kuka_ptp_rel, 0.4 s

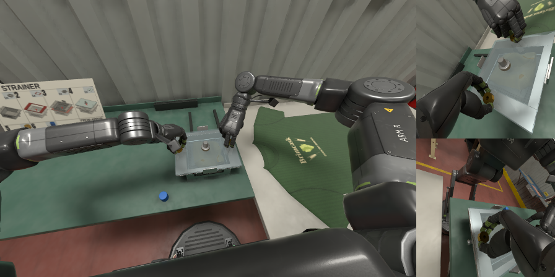R joints 95 40 -103 87 130 -85 -101, 408 -165 109, 0 0 -100, -79 61 0, 21, tips 14 28 124, 24 63 125, 6 65 125, -10 41 56, -22 41 51. L joints 85 41 -92 123 55 -63 52, 410 53 110, -1 1 -100, -79 61 1, 21, tips 15 -28 124, 23 -65 125, 6 -64 125, -10 -42 56, -22 -41 51. Torso joints 328. Base. Head -9 49. Camera 78 -12 555, 63 -10 -77, -16 -99 0

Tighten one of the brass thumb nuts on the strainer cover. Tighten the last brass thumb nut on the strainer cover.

R: PTP_REL {A1 3.23, A2 9.72, A3 -3.88, A4 11.73, A5 -3.84, A6 21.67, A7 28.89}
R: GRIP(6.2)
R: SET_ring({ring_x 0.4, ring_y 1.3, ring_z -0.4})
L: PTP_REL {A1 5.99, A2 -0.11, A3 -6.54, A4 -11.27, A5 36.10, A6 12.56, A7 -56.05}
L: GRIP(5.6)
L: SET_thumb({thumb_x 0.1, thumb_y -3.6, thumb_z -1.5})
L: SET_index({index_x 0.0, index_y 3.1, index_z -0.8})
L: SET_middle({middle_x 0.0, middle_y 2.5, middle_z -0.8})
